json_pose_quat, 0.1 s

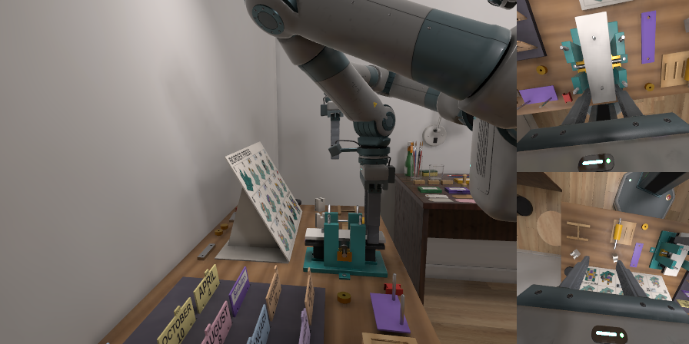R 471 -268 228, 0 0 -100, -19 98 0, 65. L 334 21 81, 0 0 -100, 18 -98 0, 57. Camera 281 793 363, 39 -90 -17, -92 -39 -3
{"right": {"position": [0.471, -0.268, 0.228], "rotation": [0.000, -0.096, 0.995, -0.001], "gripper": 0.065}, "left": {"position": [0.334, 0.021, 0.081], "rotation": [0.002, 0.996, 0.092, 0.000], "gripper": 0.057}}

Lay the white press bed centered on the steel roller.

{"left": {"position": [0.334, 0.022, 0.076], "rotation": [-0.002, 0.996, 0.093, 0.002], "gripper": 0.047}}
